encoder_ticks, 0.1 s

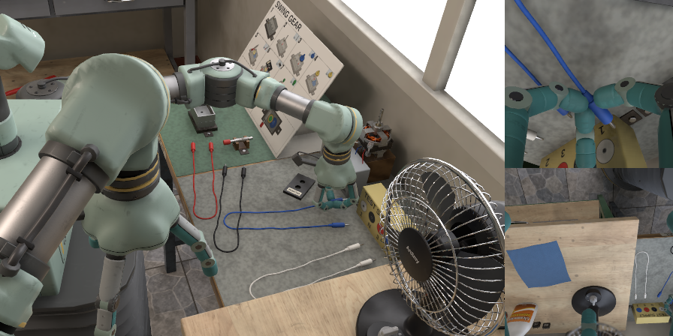R joints 167 54 -115 109 -97 150 106, 258 -301 396, -1 0 -100, 34 94 0, 142, tips 0 -82 147, 71 41 147, -71 41 147. L joints 90 22 -91 61 118 -101 -19, 654 176 28, 11 1 -99, 0 100 0, 4, tips 0 13 131, 6 -6 131, -5 -7 131. Torso joints 302. Camera 314 -678 881, 13 75 -65, 99 -11 7
3947,2665,741,3293,942,3751,3250,142,0,-82,147,71,41,147,-71,41,147,3070,2301,1007,2745,3386,899,1829,4,0,13,131,6,-6,131,-5,-7,131,302

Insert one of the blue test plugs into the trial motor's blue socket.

3947,2665,742,3293,942,3751,3250,142,0,-82,147,71,41,147,-71,41,147,3078,2314,1008,2770,3387,898,1836,5,0,-3,119,-13,8,112,11,6,112,302
